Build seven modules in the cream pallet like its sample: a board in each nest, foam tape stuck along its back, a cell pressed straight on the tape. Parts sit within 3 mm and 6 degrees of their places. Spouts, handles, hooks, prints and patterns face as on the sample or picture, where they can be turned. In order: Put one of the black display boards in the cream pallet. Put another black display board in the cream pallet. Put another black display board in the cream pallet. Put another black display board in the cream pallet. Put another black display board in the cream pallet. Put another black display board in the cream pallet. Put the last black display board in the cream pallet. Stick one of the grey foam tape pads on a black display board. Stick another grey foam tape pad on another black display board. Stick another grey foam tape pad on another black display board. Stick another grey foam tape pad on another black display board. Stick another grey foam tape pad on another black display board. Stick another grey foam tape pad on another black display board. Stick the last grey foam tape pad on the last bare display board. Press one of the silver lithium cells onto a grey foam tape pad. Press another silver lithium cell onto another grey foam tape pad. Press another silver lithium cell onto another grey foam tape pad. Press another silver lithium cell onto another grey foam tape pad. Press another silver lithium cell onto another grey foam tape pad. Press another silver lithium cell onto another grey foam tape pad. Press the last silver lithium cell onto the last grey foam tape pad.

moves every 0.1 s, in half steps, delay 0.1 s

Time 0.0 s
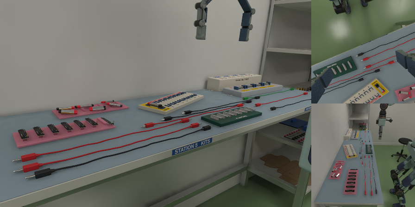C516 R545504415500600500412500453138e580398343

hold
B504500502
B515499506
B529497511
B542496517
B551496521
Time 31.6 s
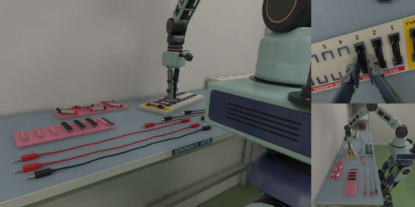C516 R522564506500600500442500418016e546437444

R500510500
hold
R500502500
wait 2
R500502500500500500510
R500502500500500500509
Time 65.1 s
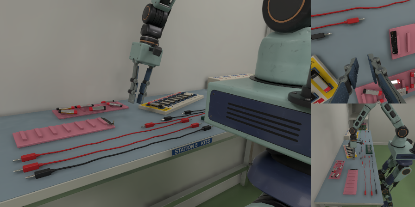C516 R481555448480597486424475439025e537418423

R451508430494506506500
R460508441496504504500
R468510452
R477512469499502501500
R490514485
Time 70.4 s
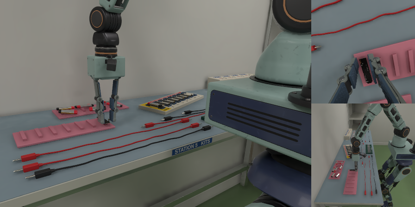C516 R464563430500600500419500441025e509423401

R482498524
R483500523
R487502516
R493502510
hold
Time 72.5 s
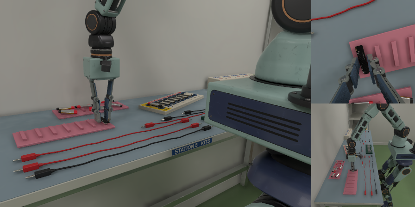C516 R460565436500600500419500441016e507428404

hold
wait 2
R500492500
R501484501
R509476511
R519472524500498500500
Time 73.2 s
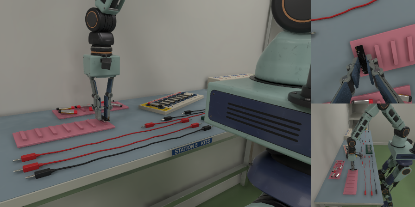C516 R461561437500600500419500441016e508426403

R533472543500496500500
R549480559499496499500
R560486573499494499500
R565490580500494500500
R566492581500494500500
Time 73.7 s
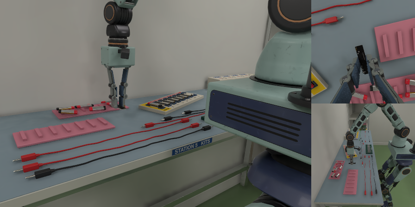C516 R476557455500600500422500437016e518422412

R566492584501492499500
R567494586501492499500
R567494586501492501500
R569496584501492501500
R567498586501492499500
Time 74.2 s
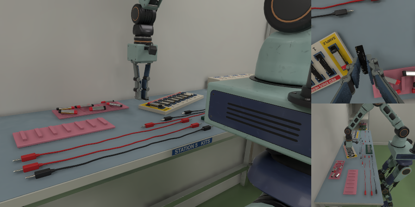C516 R495555478500600500427500431016e529424424

R567498586501490499500
R566498584500490500500
R569500584501492501500
R566500584503492500500
R567500586501492499500
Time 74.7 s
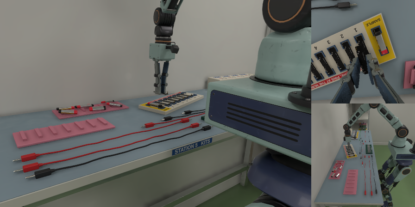C516 R514555501500600500434500425016e539430436

R567502583500492500500
R569504584501492501500
R567504586503492500500
R566504584501492499500
R565506583501492499500
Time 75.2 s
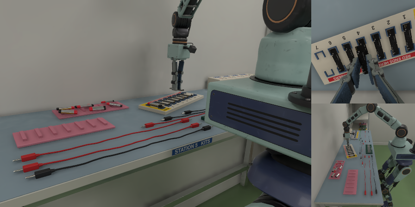C516 R531555522500600500439500421016e549442448

R559506574501494501500
R552508564501496501500
R542510552
R532512539501498499500
R517512522
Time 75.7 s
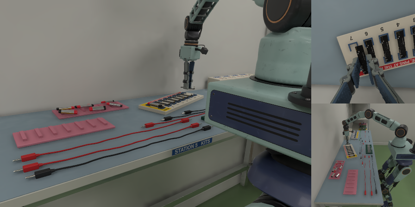C516 R544558538500600500442499418016e556458456

R507512510
R501508504
hold
hold
hold
hold
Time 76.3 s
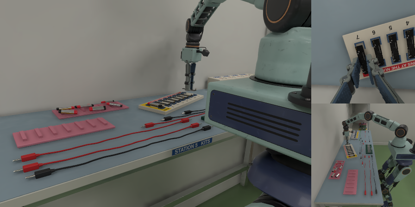C516 R545560539500600500442500418016e556460457

R499508499
R500516497
R501522499500498500500
R500520500
R499516501
R499510501
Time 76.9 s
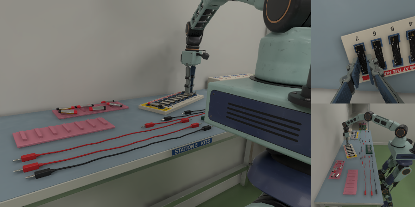C516 R545564539500600500443500418016e556462458

R500504500
hold
hold
hold
R500500500500500500510
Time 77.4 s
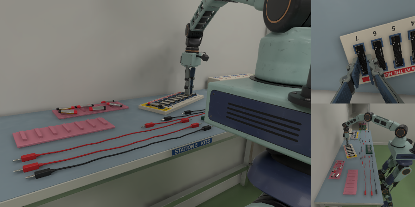C516 R545565539500600500443500418016e556463458

R500500500500500500509
hold
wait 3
R500498500
R500490500
R501478496
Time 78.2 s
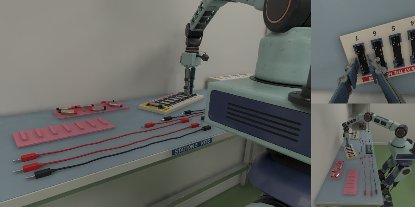C516 R545564539500600500443500418025e556462457

R501466490
R504462473500502500495
R506464448500506500500
R512468425500508500500
R513474409500508500500
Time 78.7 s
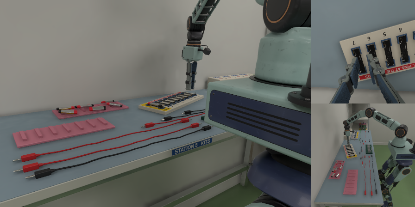C516 R546556530500600501441501420020e557444450

R514480399497510500500
R513486398497512500500
R514490397497512500500
R516492395497512500500
R514494397497512500500
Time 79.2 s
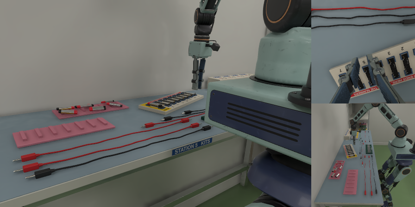C516 R550551503500600501433501426020e559422435

R514496397497512500500
R516498395499512499500
R517500397499512499500
R514502399497510500500
R513504401497510500500
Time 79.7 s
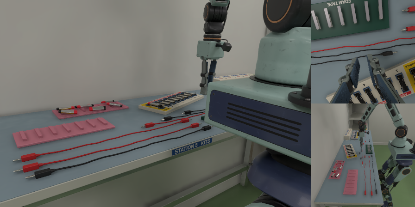C516 R553550475500600502425501434020e560410419

R513506407497510500500
R512506416497508500500
R511508432497506500500
R508512446499504499500
R505514466499502499500
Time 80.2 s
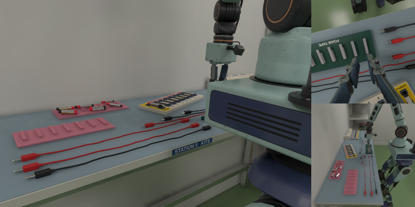C516 R556552452500600501420500440020e561405410

R503514483
R501512496
hold
hold
hold
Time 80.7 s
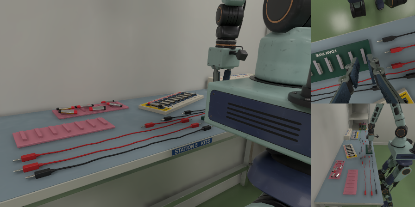C516 R557555449500600500420500440020e561405412

R499508501
R499518501500502500500
R499526501
R496530501
R497530500
